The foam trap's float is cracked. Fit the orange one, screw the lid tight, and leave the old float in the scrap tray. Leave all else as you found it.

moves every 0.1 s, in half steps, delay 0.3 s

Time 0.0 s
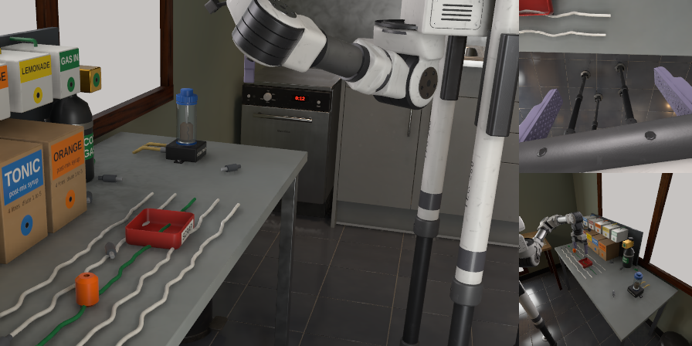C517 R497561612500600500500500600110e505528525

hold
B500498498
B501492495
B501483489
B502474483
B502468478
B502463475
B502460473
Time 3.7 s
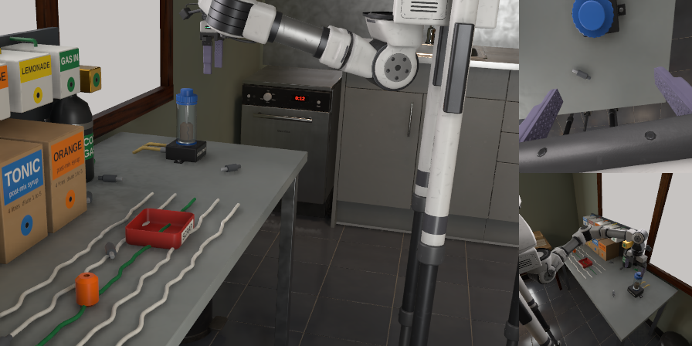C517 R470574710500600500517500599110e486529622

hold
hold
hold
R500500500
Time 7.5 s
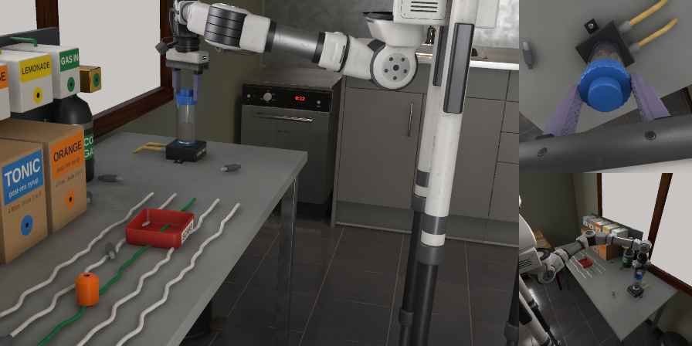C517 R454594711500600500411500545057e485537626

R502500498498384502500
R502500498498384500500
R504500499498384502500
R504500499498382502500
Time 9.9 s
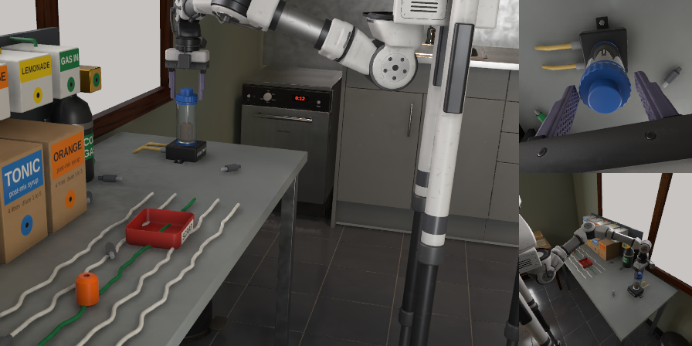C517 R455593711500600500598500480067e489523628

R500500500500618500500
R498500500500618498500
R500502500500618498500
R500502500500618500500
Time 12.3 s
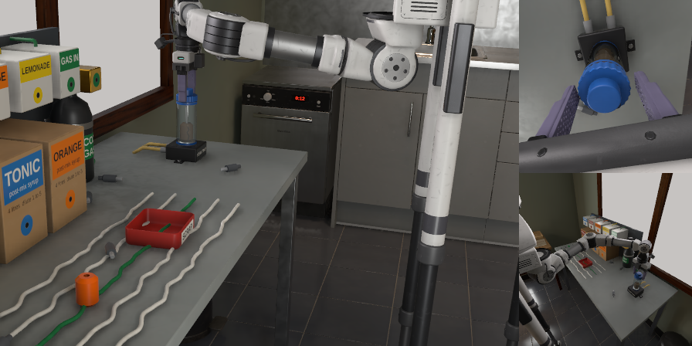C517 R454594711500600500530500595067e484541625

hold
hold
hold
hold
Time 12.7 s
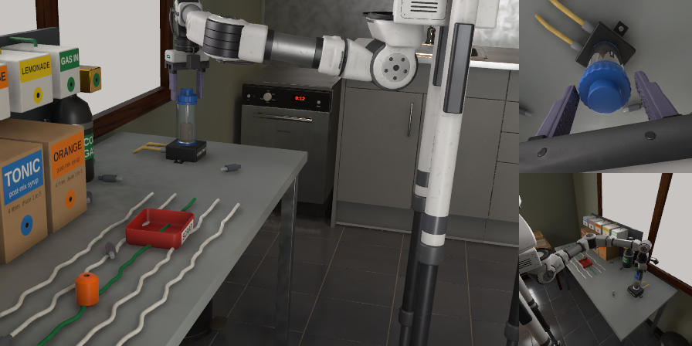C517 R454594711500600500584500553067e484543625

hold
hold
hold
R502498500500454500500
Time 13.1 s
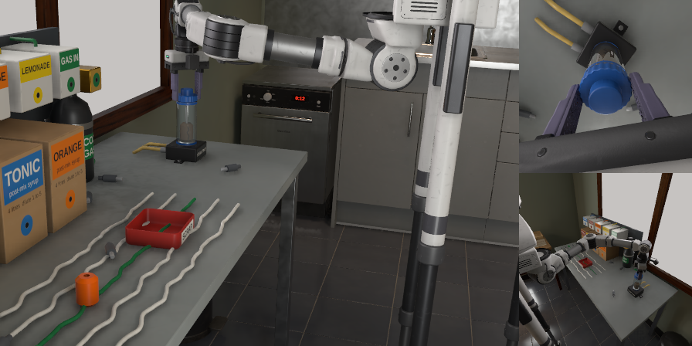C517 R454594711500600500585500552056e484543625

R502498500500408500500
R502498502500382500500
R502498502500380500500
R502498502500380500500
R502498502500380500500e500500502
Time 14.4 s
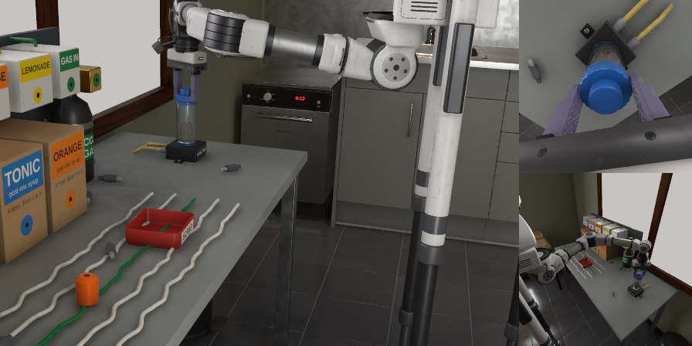C517 R454594711500600500428500570056e484540625

R499498504500380500500
R499500504500380500500
R499500504500378500500
R499500504500378502500
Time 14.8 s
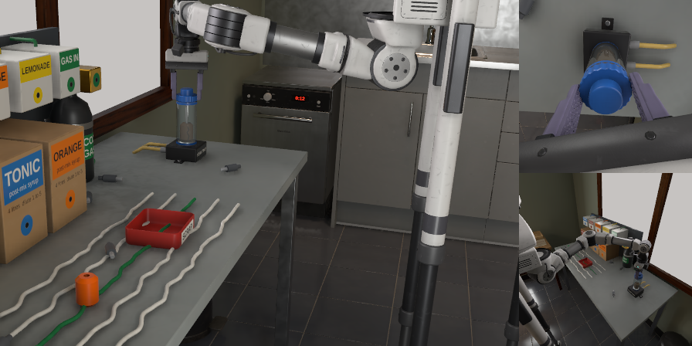C517 R454594711500600500401500486056e485537625

R497500504500380502500
R498500502500380502500
R498500502500380502500
R498500502500378502500
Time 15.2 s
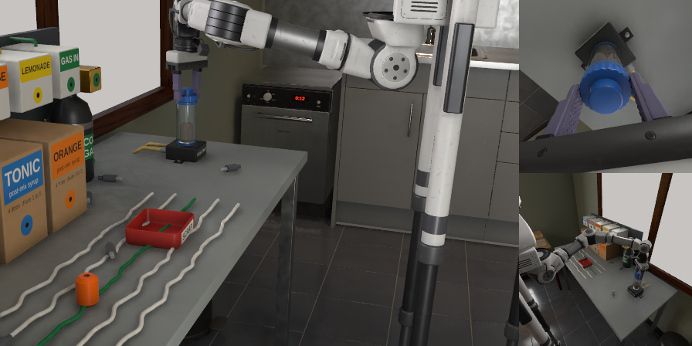C517 R454594711500600500443500418056e485534626

R498500502498378502500
R498500502498380502500
R498500500498380502500
R498500500498380500500
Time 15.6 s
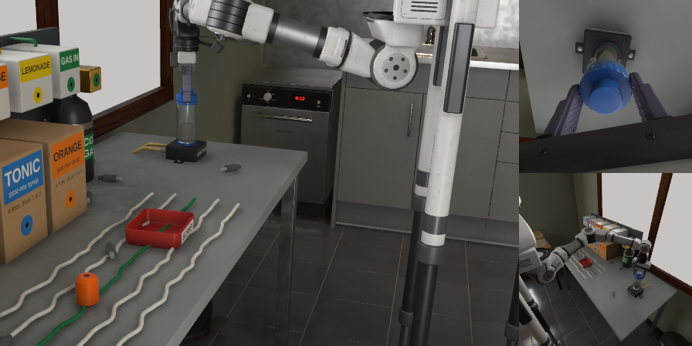C517 R454594711500600500521500402055e486531626

R498500500498380500500
R498500500498388500500
R498500500498426500500
R500500500498468500500
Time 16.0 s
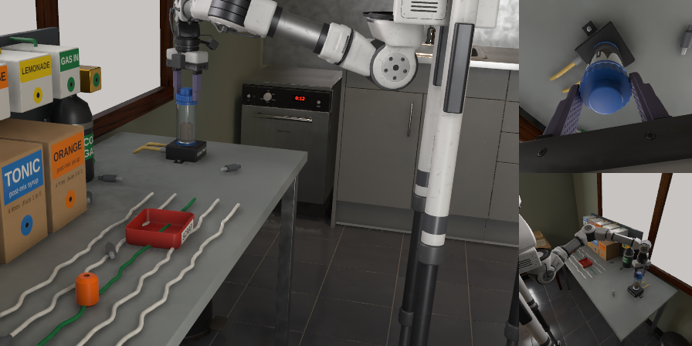C517 R454594711500600500580500440055e487526627

hold
hold
R500500500500502500511
R500500500500510500500
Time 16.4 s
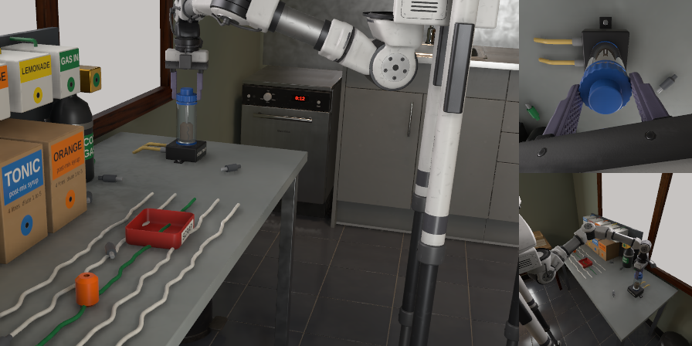C517 R454593711500600500600500498055e488523628

R500500500500548498500
R500500500500590498500
R500500500500614500500
R500500500500618500500
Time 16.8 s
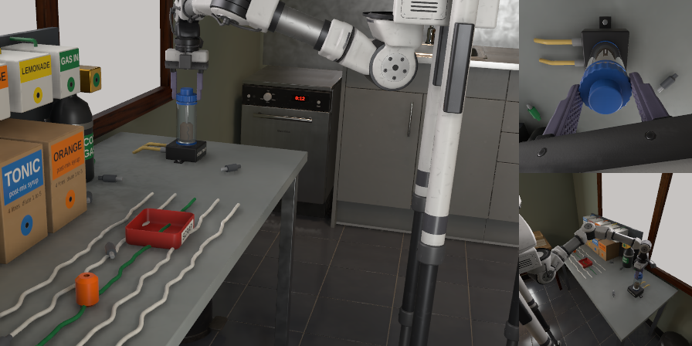C517 R454593711500600500600500495056e488523628

R500500500500618500500
R500500500500620500500
R500500500502620498500
R500500500500620498500
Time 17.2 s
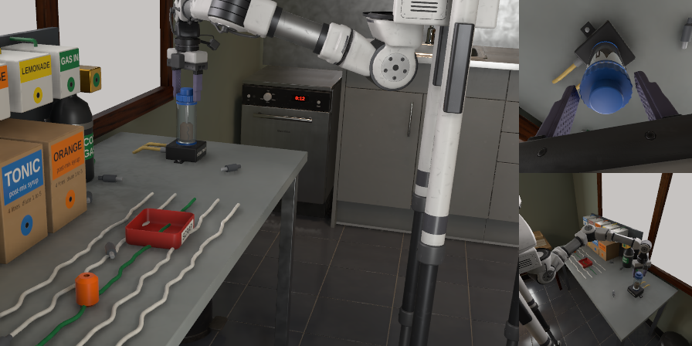C517 R454593711500600500569500427066e487527627

R500500500500618500500
R500500502500618500500
R500500500502618500500
R500502500500620498500
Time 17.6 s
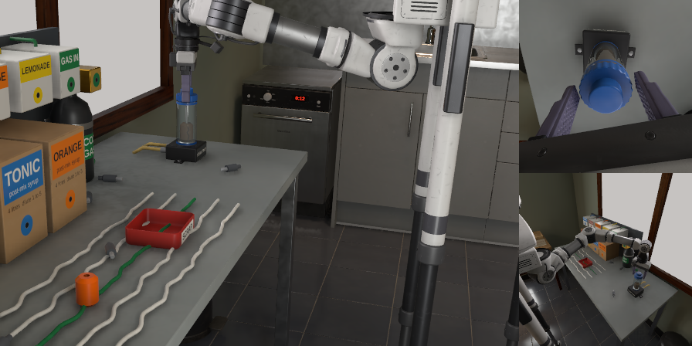C517 R454594711500600500493500400066e486531626

R500500500500620500500
R500500500500618500500
R500500500500618500500
R500500500500618498500
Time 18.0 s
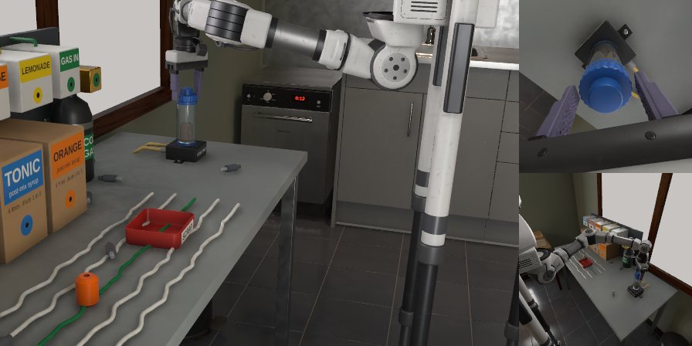C517 R454594711500600500423500436066e485534626

R500500502500620498500
R500500500500620500500
R500500500502620500500
R500500500500618500500
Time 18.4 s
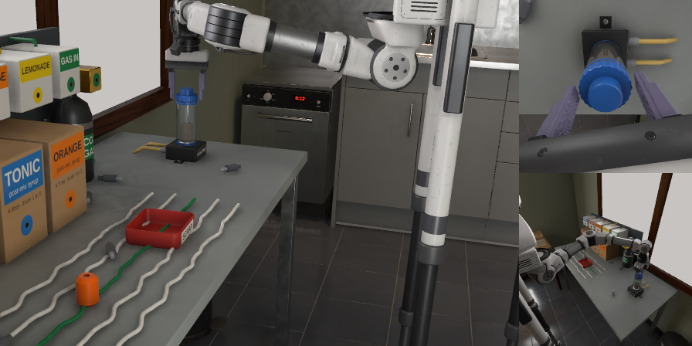C517 R454594711500600500401500512066e485537626

R500500500500618500500
R500500500500618500500
R500500500500620498500
R500500500500620498500
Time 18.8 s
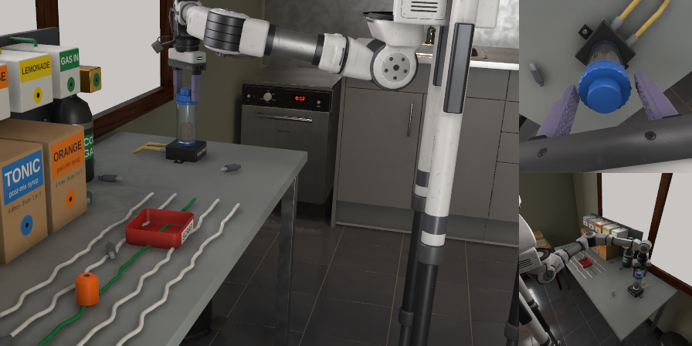C517 R454594711500600500441500581066e484539625

R500500500500620500500
R500500500500618500500
R500500500500618500500
R500500500500610500481
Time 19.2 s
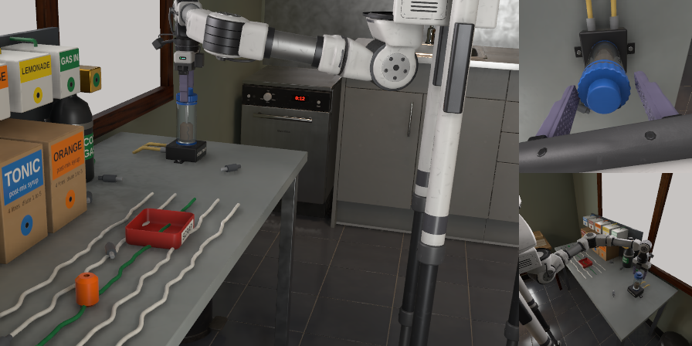C517 R454594711501600500519500598066e484541626

R500500500500572500500
R500500500
hold
hold
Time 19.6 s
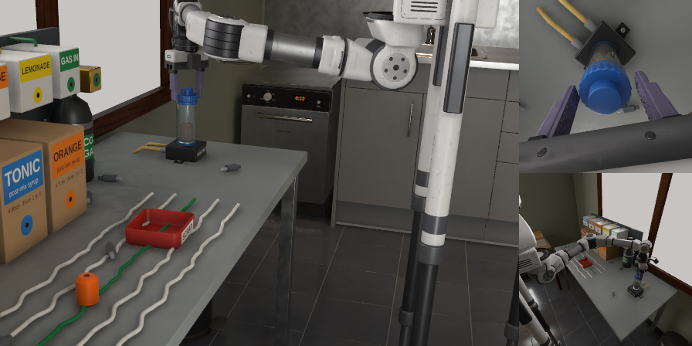C517 R454594711500600500582500557066e484543626

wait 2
R500500500500454500500
R500500500500408500500
R502500500500382500500
R502500500500382500500
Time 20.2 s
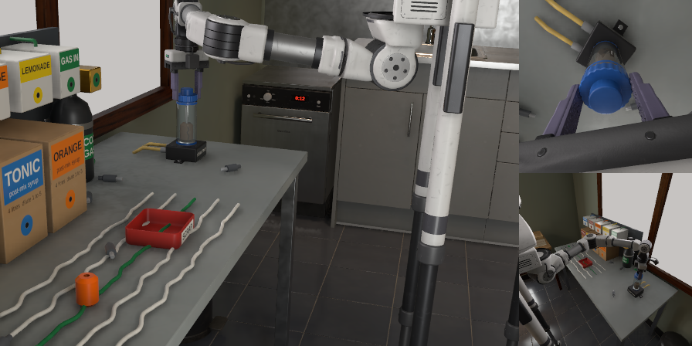C517 R454594711500600500585500553056e484543626

R502500502500380500500
R502498502500380500500
R502498502500380500500e500498502
R502498502498382500500
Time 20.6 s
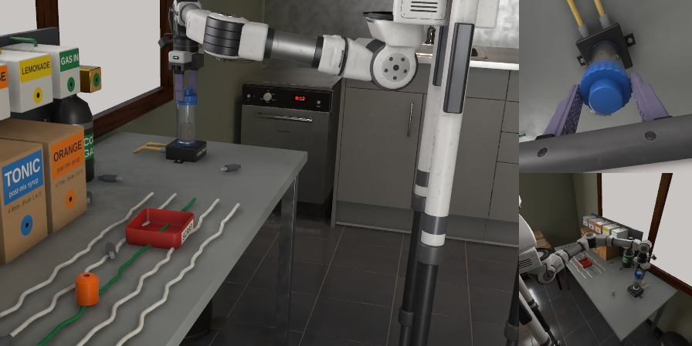C517 R454594711500600500531500595056e484542625

R502498502498382500500
R502498502498382500500
R502498502500380500500
R501498504500380500500
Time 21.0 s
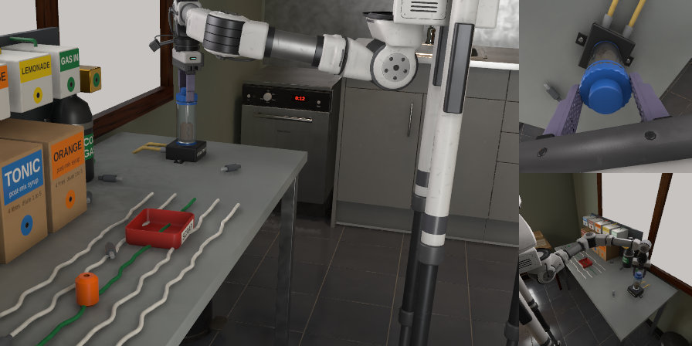C517 R454593711500600500452500588056e484541625

R501498504500382500500
R499498504500382500500
R499496504500382500500
R499496504500380502500
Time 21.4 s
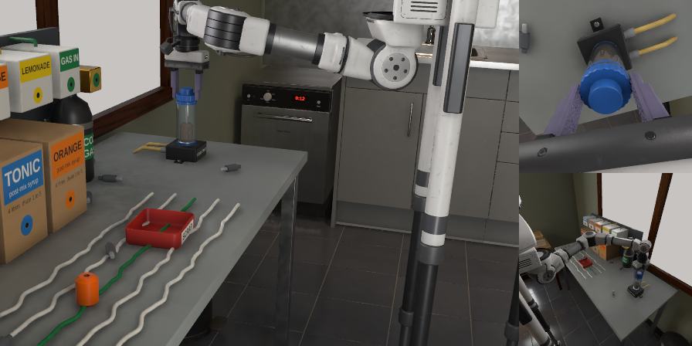C517 R454593711500600500403500525055e484538625

R499496504500380502500
R497496504500380502500
R498496502500382502500
R498496502500382502500
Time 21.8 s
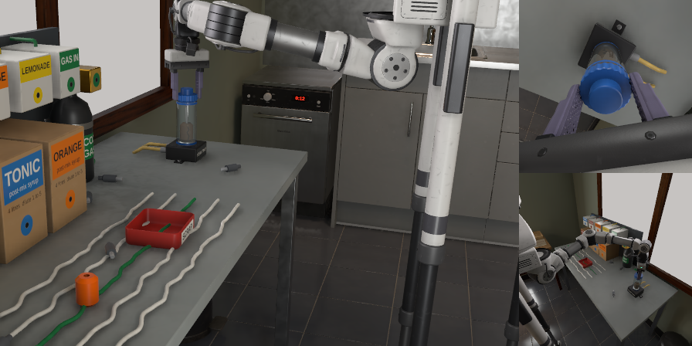C517 R454593711501600500415500447055e485535626

R498496502498380502500
R498496502498380502500
R498496502498380502500
R498496500498380502500
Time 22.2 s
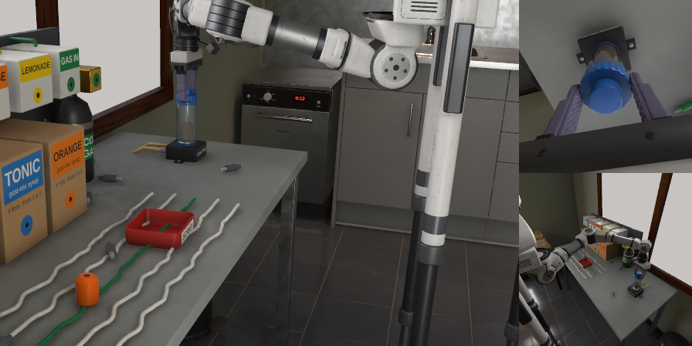C517 R455593711501600500481500402055e486532626

R498496500498380502500
R498496500498382500500
R498494500498382500500
R498494500498388500500
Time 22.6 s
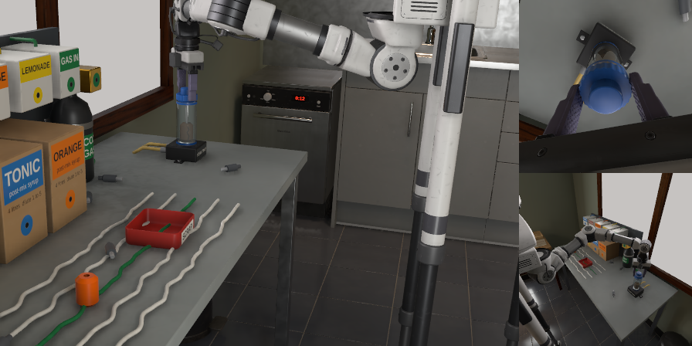C517 R454593711500600500550500414055e487528627

R498494500498426500500
R498494498500468500500
hold
hold
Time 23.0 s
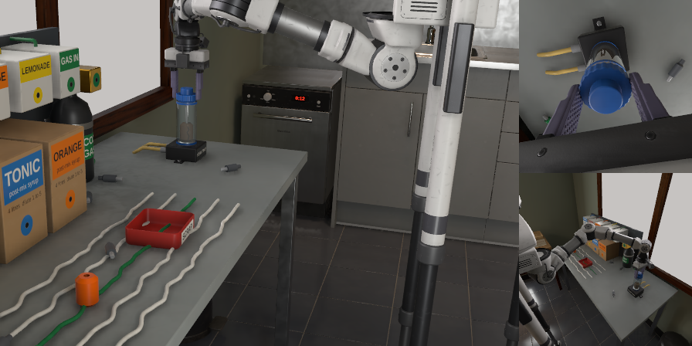C517 R454593711500600500599500486055e488523628

R500494500500502500511
R500494500500512500500
R500496500500550500500
R498496498500590500500
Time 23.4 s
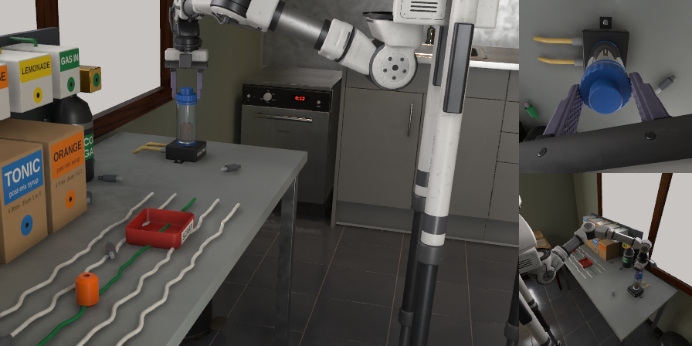C517 R454593711500600500600500500055e488523628

R500496498500614500500
R500500500500618500500
R502502502500618498500
R500502500500618498500
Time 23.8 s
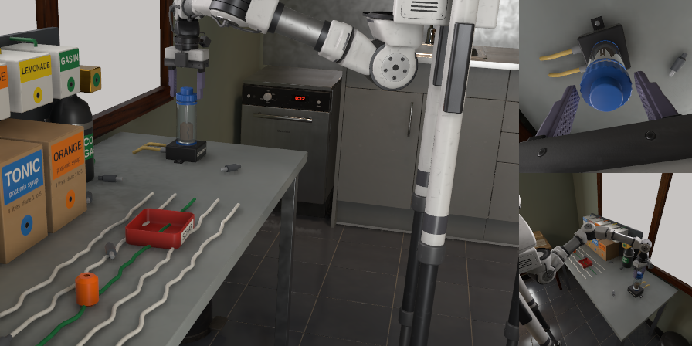C517 R454592711500600500592500460066e488524628

R500502500500620500500
R500500500502620500500
R500500500502620500500
R500502500500618498500
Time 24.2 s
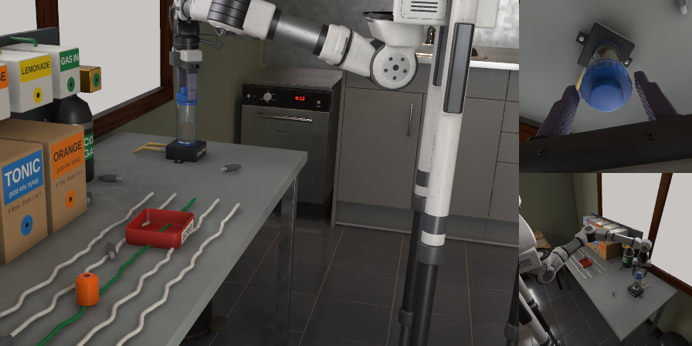C517 R454593711500600500535500406066e487528627

R500502500500618500500
R500500500500618500500
R500500500500620500500
R500500500500620500500
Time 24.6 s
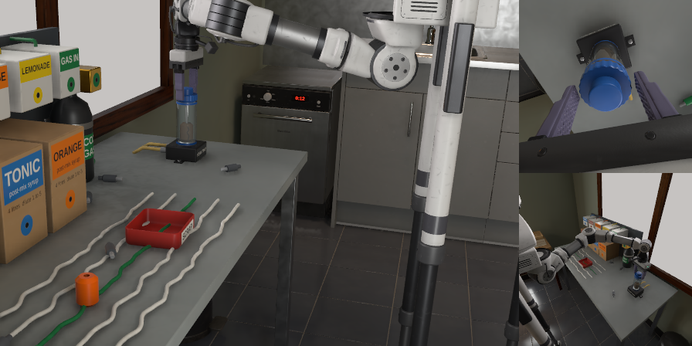C517 R454593711500600500455500411066e486532626

R500502502500620498500
R500500500500618500500
R502500500500618500500
R500500500500618500500
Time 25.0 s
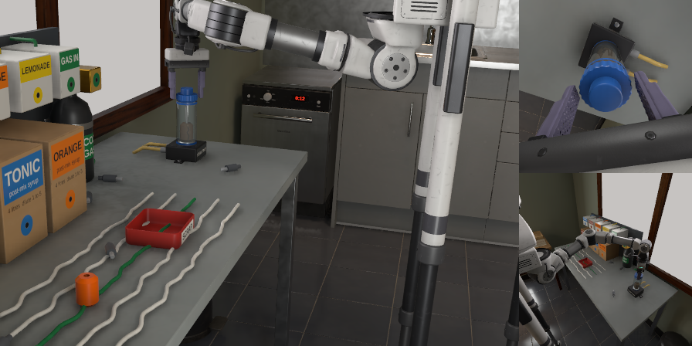C517 R454593711500600500404500472066e485535626

R500500500500620498500
R500500500500620498500
R500500500500618500500
R500500500500618500500
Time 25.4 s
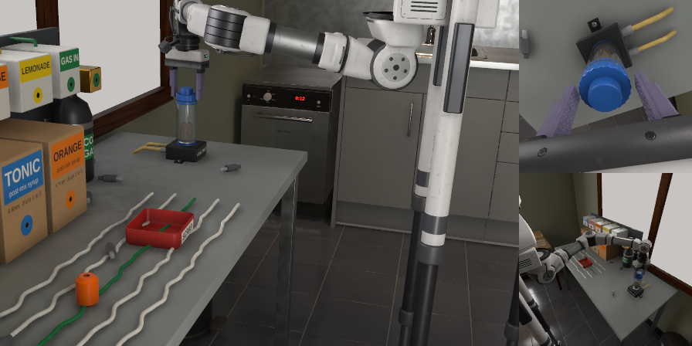C517 R454593711500600500414500550066e484538625

R500502500500618500500
R500502500500620498500
R500500500500620500500
R500500500500620500500
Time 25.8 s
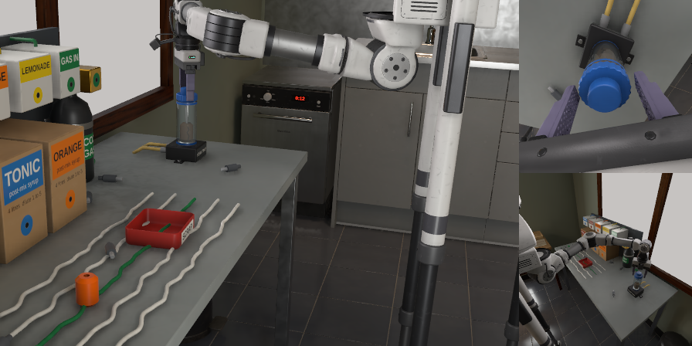C517 R454593711500600500478500597066e484540626

R500500500500618500500
R500500500500610498481
R500500500500572500500
R500500500500528500500
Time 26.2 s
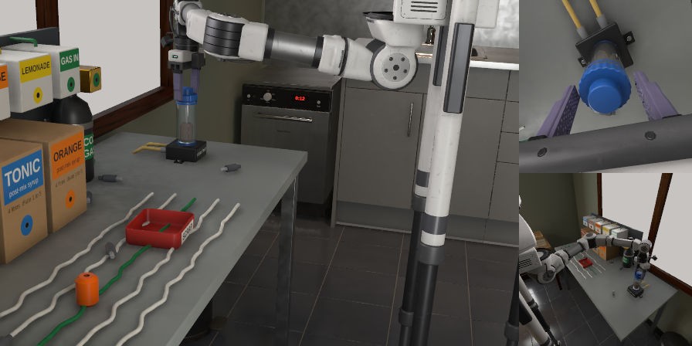C517 R454593711500600500556500583066e484542626

hold
hold
hold
hold
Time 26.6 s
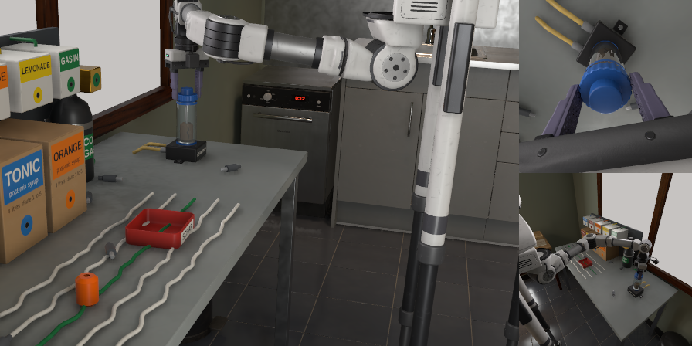C517 R454593711500600500585500553057e484543626

R500500500500454500500
R500500500500408500500
R500500500500382500500
R500500500500382500500e500498500
R500500500500382500500
R502498502500382500500
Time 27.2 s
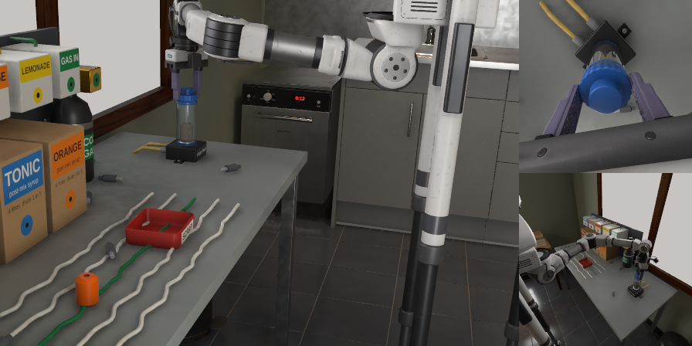C517 R454593711500600500566500575056e484542626

R502498502500382500500
R502498502500380500500
R500498502498380500500
R500498502498382500500
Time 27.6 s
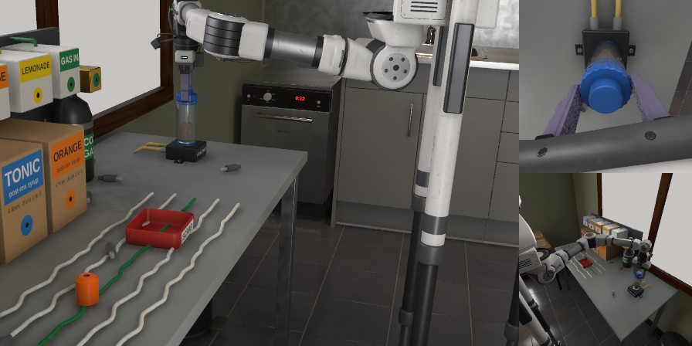C517 R454593711500600500491500600056e484541625

R500498502498382500500
R500498502500380500500
R500498502500380500500
R500498502500382500500
